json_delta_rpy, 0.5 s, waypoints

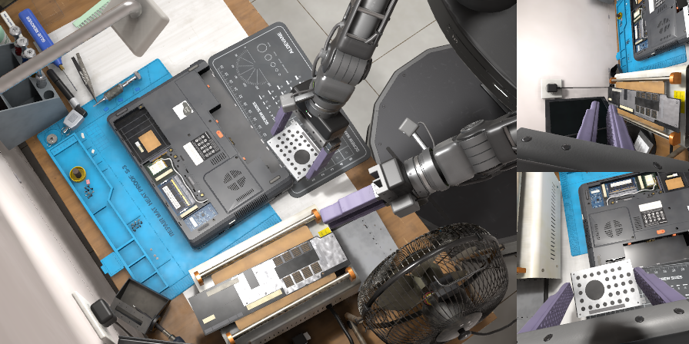R 566 -75 109, 39 1 -92, 1 -100 0, 99. L 629 106 281, 85 -27 -44, -37 28 -89, 15. Camera 918 375 1568, -17 -29 -94, -81 58 -3

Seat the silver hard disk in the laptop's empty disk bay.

{"right": {"position": {"x": 118.7, "y": -139.5, "z": -3.5}, "rotation": {"roll": 0.3, "pitch": -0.2, "yaw": -1.0}, "grip": 0.85}, "left": {"position": {"x": -48.3, "y": 25.6, "z": -131.8}, "rotation": {"roll": -11.5, "pitch": -7.6, "yaw": 12.3}}}
